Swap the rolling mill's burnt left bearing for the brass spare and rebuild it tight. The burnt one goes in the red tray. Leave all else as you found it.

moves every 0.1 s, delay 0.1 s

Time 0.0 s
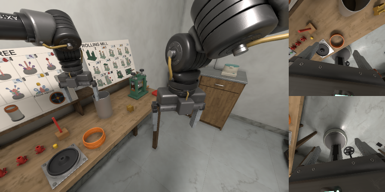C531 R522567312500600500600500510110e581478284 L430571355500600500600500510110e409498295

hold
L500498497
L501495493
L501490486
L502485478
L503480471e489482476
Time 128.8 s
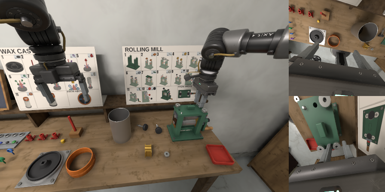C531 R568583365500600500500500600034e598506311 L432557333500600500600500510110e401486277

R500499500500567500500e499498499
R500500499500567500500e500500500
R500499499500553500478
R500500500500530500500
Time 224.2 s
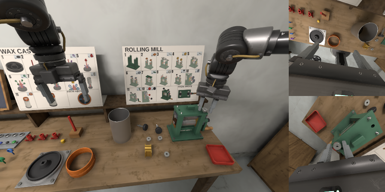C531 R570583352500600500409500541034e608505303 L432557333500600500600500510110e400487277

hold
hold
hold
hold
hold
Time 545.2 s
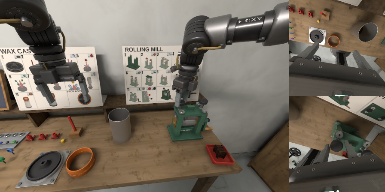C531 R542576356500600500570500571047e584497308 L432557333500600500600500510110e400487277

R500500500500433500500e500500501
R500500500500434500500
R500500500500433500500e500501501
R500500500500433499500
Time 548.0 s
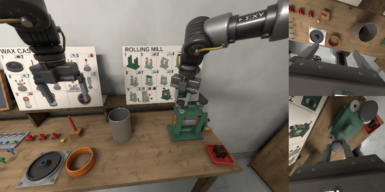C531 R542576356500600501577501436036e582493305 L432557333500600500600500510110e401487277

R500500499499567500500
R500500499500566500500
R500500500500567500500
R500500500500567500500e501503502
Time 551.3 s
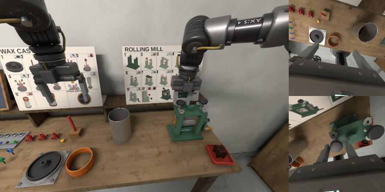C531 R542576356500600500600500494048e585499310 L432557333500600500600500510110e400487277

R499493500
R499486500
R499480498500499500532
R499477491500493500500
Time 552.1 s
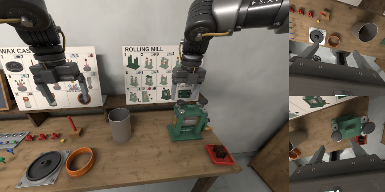C531 R541564350500600500599500512080e584491302 L432557333500600500600500510110e400487277

R494477445500450500500
R495481451499456499500
R496485461499465499500
R497490472499477500500
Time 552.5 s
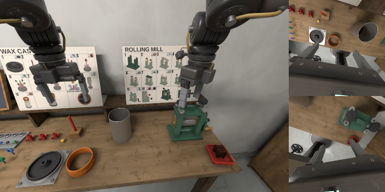C531 R539556330500600501573499568080e590484290 L432557333500600500600500510110e400487277

R497493480499486500500e505494486
R499496488
R499497493
hold
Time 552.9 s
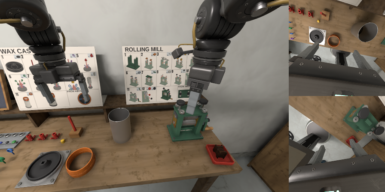C531 R538552321500600500556499583080e592481284 L432557333500600500600500510110e400487277

R500499499
hold
hold
R500500499
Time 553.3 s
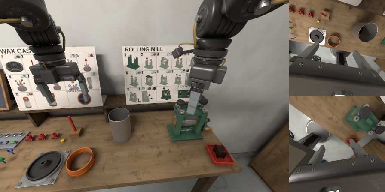C531 R538552320500600500556500583080e592481284 L432557333500600500600500510110e400487277

hold
hold
hold
hold
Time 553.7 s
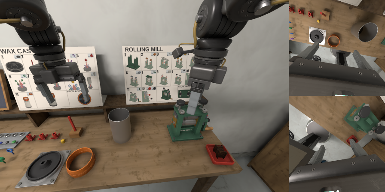C531 R538552320500600500556500583080e592481284 L432557333500600500600500510110e400487277

hold
hold
hold
hold
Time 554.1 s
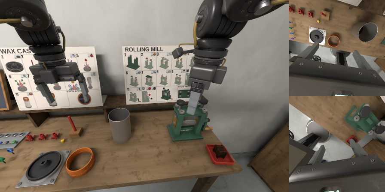C531 R538552320500600500556500583080e592481284 L432557333500600500600500510110e400487277

done
